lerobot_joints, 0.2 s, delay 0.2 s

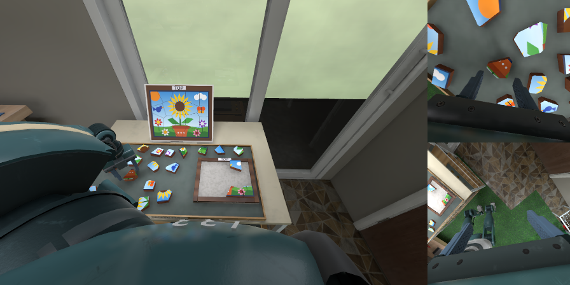R joints -9 132 34 99 -45 100 -150, 362 -316 1281, 0 0 -100, 0 -100 0, 110. L joints 82 109 -119 111 -102 55 77, 209 526 830, 0 0 -100, 95 -30 0, 60. Torso joints 439. Base. Head 32 46. Camera 98 43 1368, 59 37 -72, 53 -85 0
{"right_j1.pos": -9.3, "right_j2.pos": 132.1, "right_j3.pos": 34.4, "right_j4.pos": 99.4, "right_j5.pos": -44.8, "right_j6.pos": 99.7, "right_j7.pos": -149.8, "right_grip.pos": 100, "left_j1.pos": 81.7, "left_j2.pos": 108.6, "left_j3.pos": -119.3, "left_j4.pos": 110.6, "left_j5.pos": -101.7, "left_j6.pos": 54.7, "left_j7.pos": 77.4, "left_grip.pos": 55, "t1.pos": 438.7, "forward.pos": 0.0, "left.pos": 0.0, "turn_left.pos": 0.0, "pan.pos": 31.9, "tilt.pos": 46.0}

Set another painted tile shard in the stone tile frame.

{"right_j1.pos": -9.3, "right_j2.pos": 132.1, "right_j3.pos": 34.4, "right_j4.pos": 99.5, "right_j5.pos": -44.8, "right_j6.pos": 99.7, "right_j7.pos": -149.8, "right_grip.pos": 100, "left_j1.pos": 81.4, "left_j2.pos": 108.7, "left_j3.pos": -119.6, "left_j4.pos": 109.9, "left_j5.pos": -101.6, "left_j6.pos": 54.1, "left_j7.pos": 76.7, "left_grip.pos": 55, "t1.pos": 438.7, "forward.pos": -0.2, "left.pos": 0.2, "turn_left.pos": 0.0, "pan.pos": 31.9, "tilt.pos": 45.9}
